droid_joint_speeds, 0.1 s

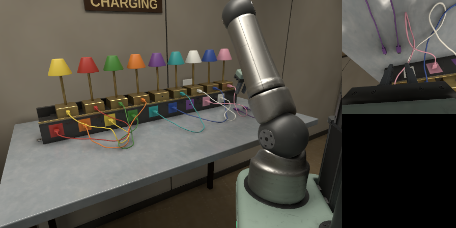R joints 51 34 -51 96 55 51 -69, 122 -603 110, 25 -36 -90, 82 57 0, 29. Torso joints 384. Base. Camera 177 584 377, 24 -92 -32, -97 -25 -3

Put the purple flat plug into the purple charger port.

[0.06, 0.05, 0.13, 0.20, 0.16, -0.23, -0.21, 0.74, 0.000, 0.000, 0.000, 0.00]
